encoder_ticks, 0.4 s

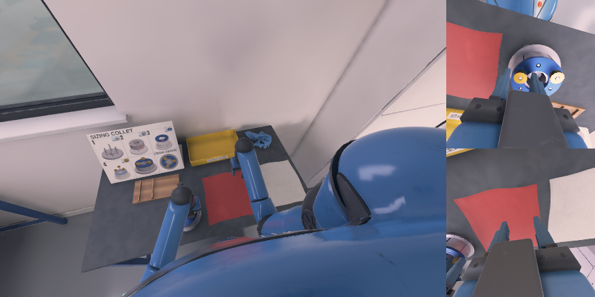R joints 7 1 110 0 -111 2, 430 -259 117, 0 1 -100, -15 -99 -1, 54. L joints -36 -6 111 1 -105 -151, 337 28 83, 0 -1 -100, 11 99 -1, 42. Torso joints 810. Base. Camera 97 -28 876, 54 -22 -81, -38 -92 0
2131,2056,3300,2052,790,2066,54,1642,1982,3309,2056,858,335,42,810,0,0,2048

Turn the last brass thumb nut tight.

2131,2056,3300,2052,790,2066,54,1641,1980,3312,2055,858,478,42,810,0,0,2048
